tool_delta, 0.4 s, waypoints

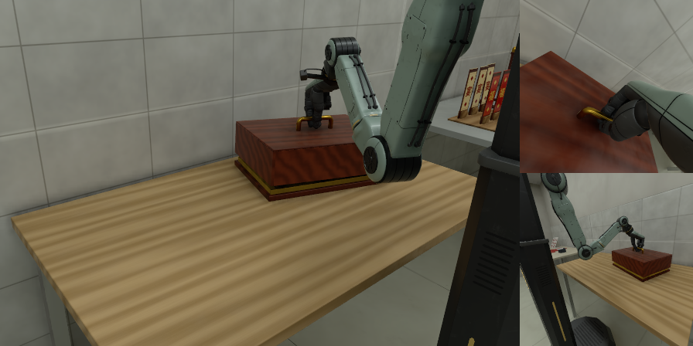R 177 389 1296, 3 100 5, -20 -4 98, 0, tips 20 52 147, 31 63 149, 8 61 149, -14 52 67. Base. Camera 555, 1 40 92, 100 -3 0

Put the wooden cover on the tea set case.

R499499501500500500500t503513495i498493497m499495497r500499500 B500500500
